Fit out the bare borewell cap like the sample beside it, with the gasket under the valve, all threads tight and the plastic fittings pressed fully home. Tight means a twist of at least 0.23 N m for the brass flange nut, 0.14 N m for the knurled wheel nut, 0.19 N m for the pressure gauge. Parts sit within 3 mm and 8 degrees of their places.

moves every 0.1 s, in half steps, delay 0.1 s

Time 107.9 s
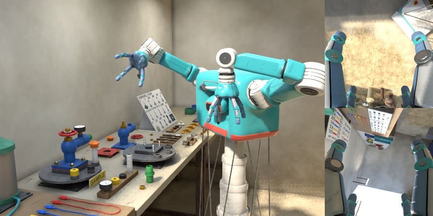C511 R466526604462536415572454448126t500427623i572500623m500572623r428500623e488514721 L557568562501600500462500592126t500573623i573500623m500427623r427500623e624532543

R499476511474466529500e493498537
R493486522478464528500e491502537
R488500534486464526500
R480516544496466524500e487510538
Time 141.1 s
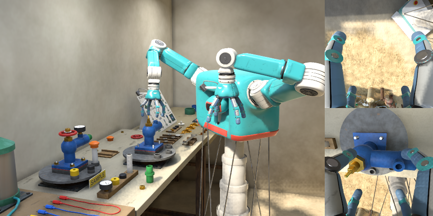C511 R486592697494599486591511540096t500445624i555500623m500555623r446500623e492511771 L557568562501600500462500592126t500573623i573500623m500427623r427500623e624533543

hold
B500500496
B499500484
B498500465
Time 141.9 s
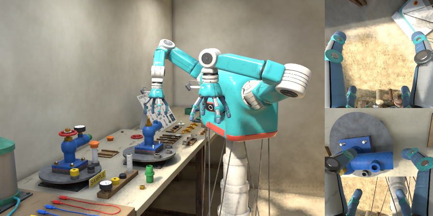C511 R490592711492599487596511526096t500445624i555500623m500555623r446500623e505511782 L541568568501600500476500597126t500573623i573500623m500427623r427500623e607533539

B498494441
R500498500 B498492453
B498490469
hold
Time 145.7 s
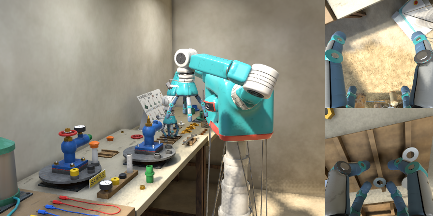C511 R510643780502600499597499523043t500472623i529500623m500528623r472500623e542538819 L522568576501600500493500600126t500573623i573500623m500427623r427500623e580532537

R502500500
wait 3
R500498502
R502498501
R502498501
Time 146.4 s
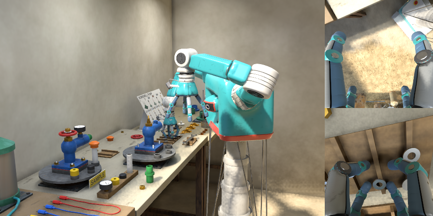C511 R510644780501600499597499523043t500472623i529500623m500528623r472500623e542539820 L523568576501600500493500600126t500573623i573500623m500427623r427500623e580533537

hold
hold
Rt500504500i496500500m500496500r503500500
Rt500505500i495500500r504500500
Rm500495500
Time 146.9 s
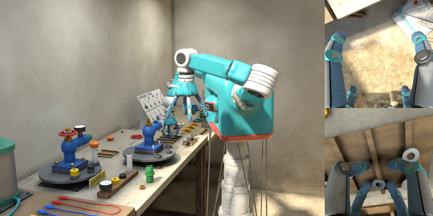C511 R511644780501600499597499523040t500473623i527500623m500527623r473500623e542539820 L523568576501600500493500600126t500573623i573500623m500427623r427500623e580533537

Rt500501500m500498500r502500500
Rt500506498i491500497m500490497r509500497
Rt500511495i483500493m500483493r517500493
Rt500515493i479500489m500478489r522500489
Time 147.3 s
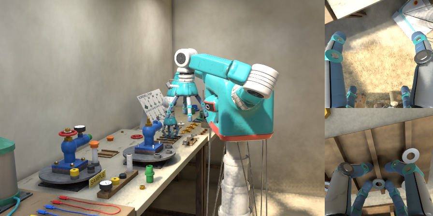C511 R511644780501600499597499523030t500479622i521500622m500522622r477500622e542539820 L523568576501600500493500600126t500573623i573500623m500427623r427500623e580533537

Rt500496502i505500502m500502501r499500501
Rm500504502
R502492501t500489505i515500507r499500502
R502484500t500495502m500502501
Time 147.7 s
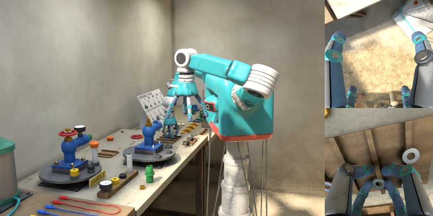C511 R511644780502600499597499523031t500479622i518500621m500523623r476500623e542539820 L523568576501600500493500600126t500573623i573500623m500427623r427500623e580533537

R500476500t500499500
R500472500
R500480500r502500500
Rr502500499
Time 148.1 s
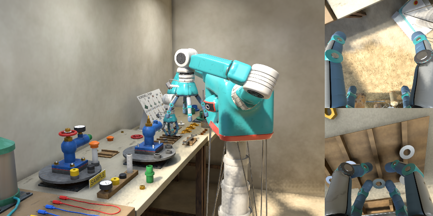C511 R511640780501600499597499523035t500477623i523500623m500525624r476500624e545538820 L523568576501600500493500600126t500573623i573500623m500427623r427500623e580533537

Rm500499499
hold
Rm500498499
hold
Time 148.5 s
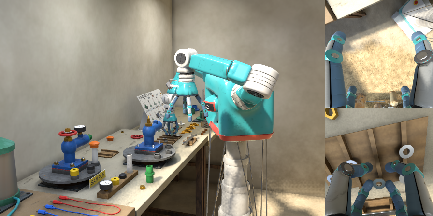C511 R510639780502600499597499523034t500477623i523500623m500525623r477500623e545537821 L523568576501600500493500600126t500573623i573500623m500427623r427500623e580533537

hold
R502468501500494500500m500498499
R502436500500488500500
R500408492500478502500m500497499
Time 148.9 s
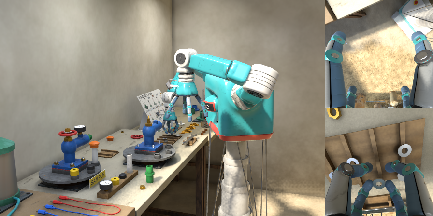C511 R511635780502600499597499525034t500477623i523500623m500524623r477500623e547536821 L522568576501600500493500600126t500573623i573500623m500427623r427500623e580533537

R499394480502468501500r502500499
R493402448502460500500
R487420415502454500500m500498500e448474472
R483438391504446501500e412468454
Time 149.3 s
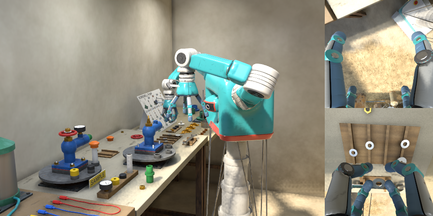C511 R509615772501600500587499549033t500477623i523500623m500524623r477500623e553531822 L523568576500600500493500600126t500573623i573500623m500427623r427500623e580533537

R482450381504442501500e398466439
R481460377502440500500e394468423
R481464375502438500500
R481466377504434499500m500497499
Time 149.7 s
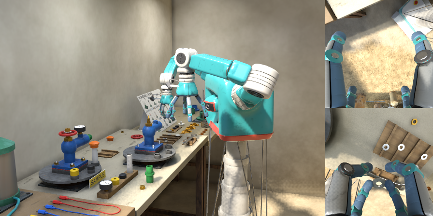C511 R505605746500600503558498581033t500477623i523500623m500524623r477500623e533524809 L523568576501600500493500600126t500573623i573500623m500427623r427500623e580533537

R483466376504432499500
R483466374504430499500
R483466376504430499500e440486385
R483466376503432497500e452488384
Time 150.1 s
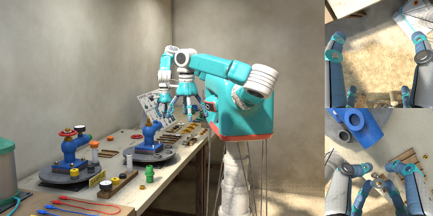C511 R501598719498600507511494599033t500477623i523500623m500523623r476500623e514520786 L523568576500600500493500600126t500573623i573500623m500427623r427500623e580533537

R481466377503432497500e463496384
R482466379503432497500e471502384
R483468376505432497500
R483470374505434497500
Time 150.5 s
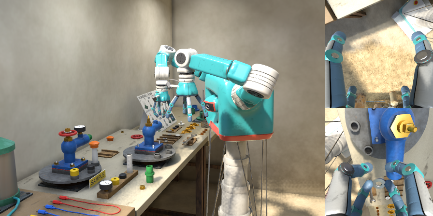C511 R497591693497600509461491592033t500477623i523500623m500523623r476500623e506519761 L523568576500600500493500600126t500573623i573500623m500427623r427500623e580533537

R483478376503438497500
R483500383503444497500
R484528395503448497500
R488566429503452497500
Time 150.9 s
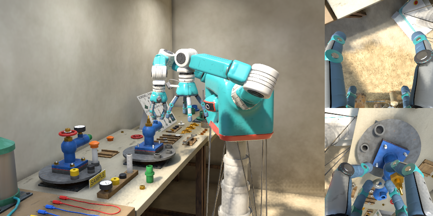C511 R493589667496599511425489565033t500477623i523500623m500523623r476500623e504523734 L523568576501600500493500600126t500573623i573500623m500427623r427500623e580532537

R493598465503458497500r503500499
R495614497503464497500
R493612514501470498500
R493590522500482500500e489546507
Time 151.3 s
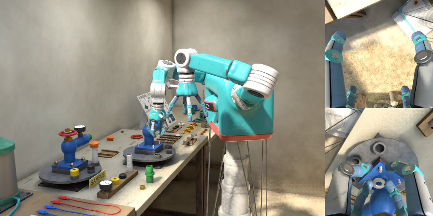C511 R491611660495599513409490540033t500477623i523500623m500523623r477500623e504537722 L523568576501600500493500600126t500573623i573500623m500427623r427500623e580532537

R492562525e492526510
R494528516e495514512
R498506507500500500500e498506507
hold
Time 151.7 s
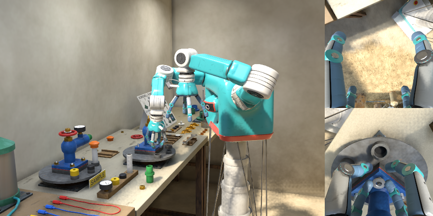C511 R490622664494599513407490535033t500477623i523500623m500523623r477500623e502545725 L523568576501600500493500600126t500573623i573500623m500427623r427500623e580533537

R502496500
hold
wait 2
R499498504
R496500509
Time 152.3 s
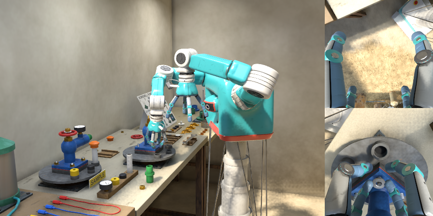C511 R490622664494599513407490535033t500477623i523500623m500523623r477500623e502545724 L523568576501600500493500600126t500573623i573500623m500427623r427500623e580533537

R495502512m500498499
R494502510
R496504507
R498506507m500498500
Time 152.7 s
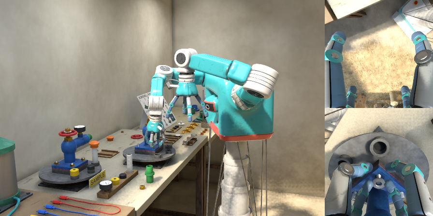C511 R488623666494599513407490535033t500477623i523500623m500523623r477500623e501545726 L523568576501600500493500600126t500573623i573500623m500427623r427500623e580533537

R501508504
R502508501
hold
R500500500
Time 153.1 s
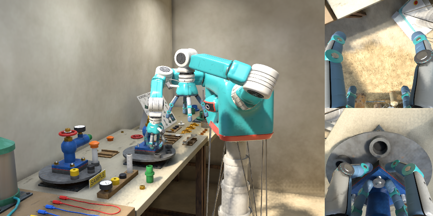C511 R488625667494599513407490535033t500477623i523500623m500523623r477500623e501546727 L523568576501600500493500600126t500573623i573500623m500427623r427500623e580533537

Rm500498499
hold
Rr503500500
hold
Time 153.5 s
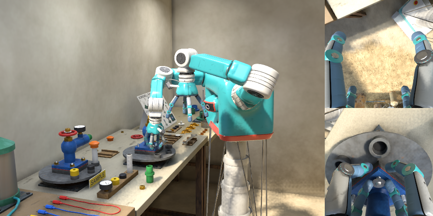C511 R488626667494599513407490535033t500477623i523500623m500523623r477500623e501546727 L523568576501600500493500600126t500573623i573500623m500427623r427500623e580533537

hold
hold
Rt500494500i506500500m500504499r497500499
Rm500506499r496500499
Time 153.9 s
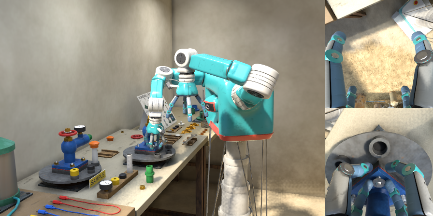C511 R488626667494599513407490535033t500477623i523500623m500523623r477500624e501546727 L523568576501600500493500600126t500573623i573500623m500427623r427500623e580533537

Rm500506500r495500499
hold
hold
hold
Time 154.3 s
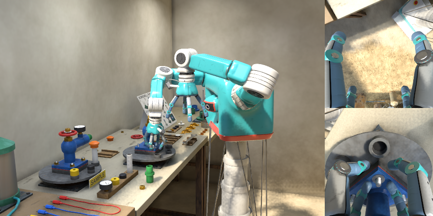C511 R488626667494599513407490535044t500471623i528500623m500529623r472500623e501546727 L523568576501600500493500600126t500573623i573500623m500427623r427500623e580533537

R509474485m500500501
R515444469
R516412467500496500500m500499500
R516394475498492499500
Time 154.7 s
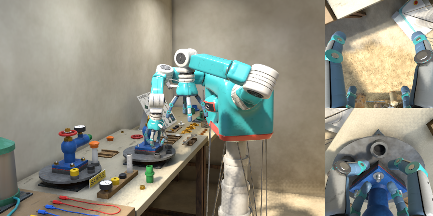C511 R490618663494599513407490534045t500471623i529500623m500529624r472500623e502543725 L523568576501600500493500600126t500573623i573500623m500427623r427500623e580533537

R519402503498490499500
R529428534500488498500
R548466566499486496500
R562500592497484497500
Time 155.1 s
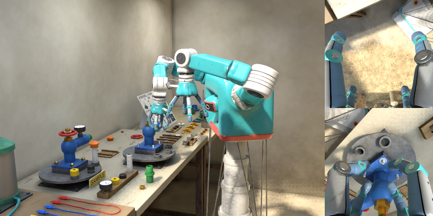C511 R496600668495599511404492525044t500471623i529500623m500528623r472500623e502531733 L523568576501600500493500600126t500573623i573500623m500427623r427500623e580533537

R569524602497482497500
R569538604497480497500e493500595
R562544608497478495500e499506593
R553546611497478495500
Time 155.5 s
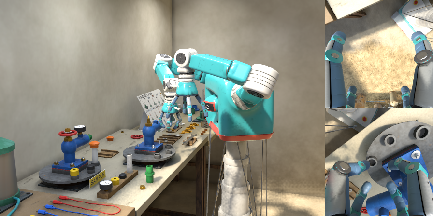C511 R509606688495600508401494513044t500471623i529500623m500528623r472500623e501530748 L523568576501600500493500600126t500573623i573500623m500427623r427500623e580533537

R537548616497478497500
R522548620497478497500
R505546620497478497500
R493546619497480497500e548520624
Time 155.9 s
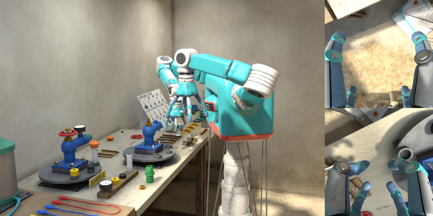C511 R515617713497600504400497497044t500471623i529500623m500528623r472500623e503534772 L523568576501600500493500600126t500573623i573500623m500427623r427500623e580532537

R481544620498480499500e562514614
R472544618498482499500
R469546613498484499500
R469548607498488500500
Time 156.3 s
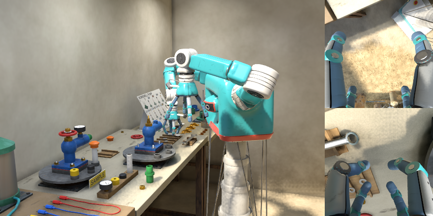C511 R511627738498600501401499483044t500471623i529500623m500528623r472500623e515538798 L523568576501600500492500600126t500573623i573500623m500427623r427500623e580533537

R477544582500492500500
R485538553
R492522527500498500500
hold
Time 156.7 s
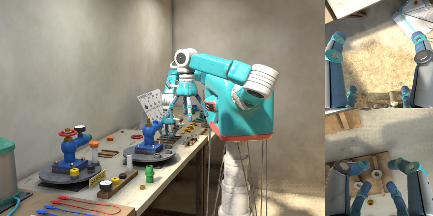C511 R506637754499600501403499478044t500471623i529500623m500528623r472500623e526542810 L523568576501600500492500600126t500573623i573500623m500427623r427500623e580533537

hold
hold
hold
hold
R504518499
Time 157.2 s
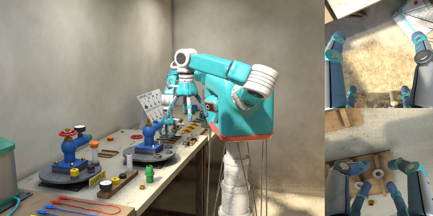C511 R506637754499600500403499478044t500471623i529500623m500528623r472500623e527542810 L523568576501600500493500600126t500573623i573500623m500427623r427500623e580533537

R506536499e483516490
R504534499e485518491
R500520500e490512492
R502510500e495508497
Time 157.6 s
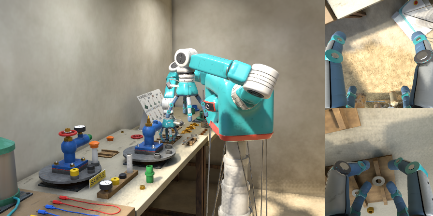C511 R507643754499600501403499477044t500471623i529500623m500528623r472500623e524545809 L522568576500600500493500600126t500573623i573500623m500427623r427500623e580532537

hold
hold
hold
Rt500504500i495500500m500495500r504500500
hold
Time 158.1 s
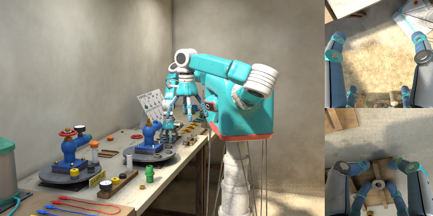C511 R507644754499600500403499478044t500471623i529500623m500528623r472500623e524546808 L523568576501600500493500600126t500573623i573500623m500427623r427500623e580532537

Rt500504500
Rt500501500i497500499m500497499
Rt500506498i491500497m500490497r509500497
Rt500511495i483500493m500483492r517500493
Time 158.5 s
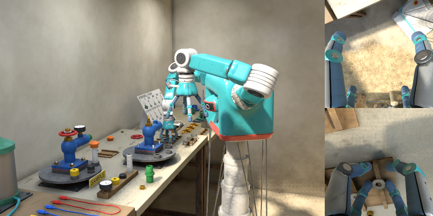C511 R507644754499600500403499478035t500475623i524500623m500524623r475500623e524546808 L523568576501600500493500600126t500573623i573500623m500427623r427500623e580532537

Rt500515494i480500490m500479490r522500490
Rt500510495i485500492m500481490
Rt500491504i512500505m500504502r499500501
Rt500488506i517500509m500506503
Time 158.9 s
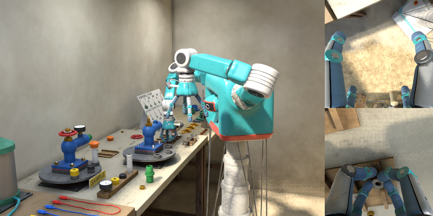C511 R507644754499600501403499478019t500486618i505500614m500519621r477500622e524546808 L523568576501600500493500600126t500573623i573500623m500427623r427500623e580532537

R500494500t500486506i517500508m500506503r500500501
R500488500t500494502m500504501
R500480500t500501500
R500472500t500503499m500499500
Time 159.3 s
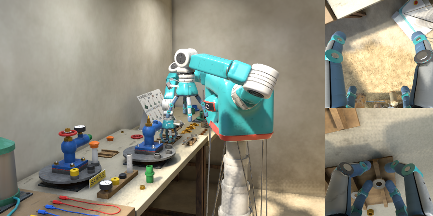C511 R507643754499600500403499478039t500473624i522500623m500526624r476500623e524545808 L523568576501600500493500600126t500573623i573500623m500427623r427500623e580532537

R502474500t500503499m500498499
R502486501m500497499
hold
hold
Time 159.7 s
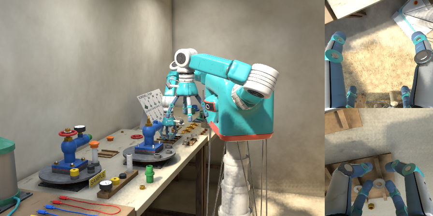C511 R507639754499600500403499478035t500476623i523500623m500525623r476500624e525543809 L523568576501600500493500600126t500573623i573500623m500427623r427500623e580532537

hold
Rm500498499r501500499
R502484500500502500500
R500458500500508500500r502500499
